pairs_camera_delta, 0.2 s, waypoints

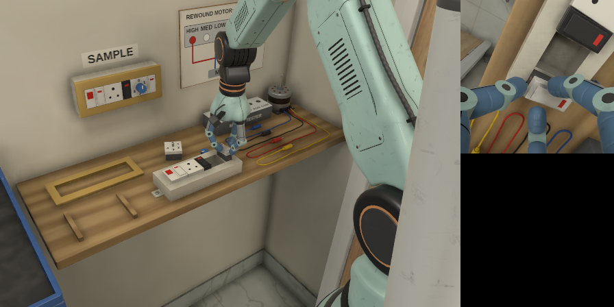R -6 -19 1009, -7 82 56, -59 -49 64, 23, tips 0 -19 146, 17 9 147, -18 10 147. Base. Camera 1470, 5 -83 -56

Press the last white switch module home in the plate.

position x=+1 y=-6 z=+0 rotation rx=-0.5 ry=+4.3 rz=+2.6 grip=-7 thumb thumb_x=+0 thumb_y=+4 thumb_z=-1 index index_x=-6 index_y=-3 index_z=-3 middle middle_x=+5 middle_y=-3 middle_z=-2 | base forward=+0 left=+0 turn_left=+0.0
